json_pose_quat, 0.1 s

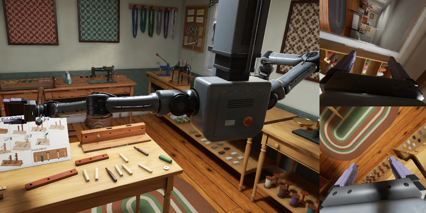R 383 -508 382, 14 5 -99, 91 -41 10, 94. L 319 980 395, -17 98 10, -11 -12 99, 94. Base. Camera -930 682 836, 89 -33 -33, -33 -94 6
{"right": {"position": [0.383, -0.508, 0.382], "rotation": [0.015, 0.837, 0.542, 0.073], "gripper": 0.094}, "left": {"position": [0.319, 0.980, 0.395], "rotation": [0.018, 0.101, -0.663, -0.742], "gripper": 0.094}, "base": [0.000, 0.000, 0.000]}

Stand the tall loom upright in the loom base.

{"left": {"position": [0.321, 0.981, 0.389], "rotation": [0.027, 0.087, -0.671, -0.735]}}
